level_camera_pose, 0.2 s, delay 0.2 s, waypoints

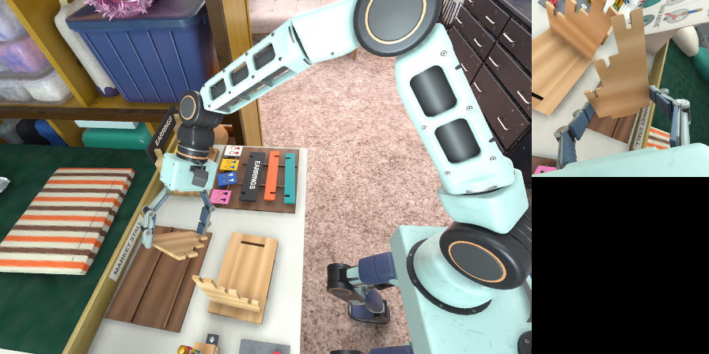R -235 517 266, -31 75 -58, -66 -61 -44, 112. Base. Camera 642, -5 77 63, 100 7 0
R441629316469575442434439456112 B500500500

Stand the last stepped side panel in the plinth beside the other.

R452629320471565430420443480101
